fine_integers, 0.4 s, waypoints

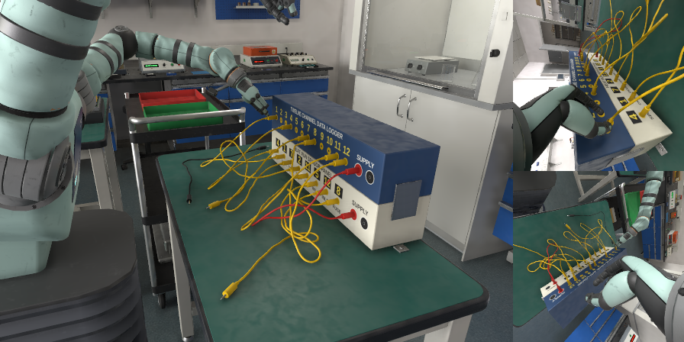R 504 -98 452, 45 -38 -80, 0 90 -43, 9, tips 13 24 104, 13 54 105, 5 37 63. L 616 311 174, 60 3 -80, -11 99 -5, 8, tips 13 -24 105, 13 -54 105, 6 -36 62. Base. Camera 218 -733 458, 31 87 -39, 94 -34 -1
50376,-9754,45189,-1443,26121,-5921,861,1276,2423,10424,1324,5424,10528,499,3664,6267,61555,31079,17366,-1635,24889,-120,821,1286,-2448,10458,1268,-5423,10520,566,-3634,6199,0,0,0

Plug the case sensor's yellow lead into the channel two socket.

50358,-9758,45195,-1439,26110,-5916,876,1290,2431,10425,1237,5522,10535,493,3664,6277,59440,29676,20601,652,25185,-767,819,1305,-2382,10452,1219,-5472,10534,560,-3621,6134,12,1,-3
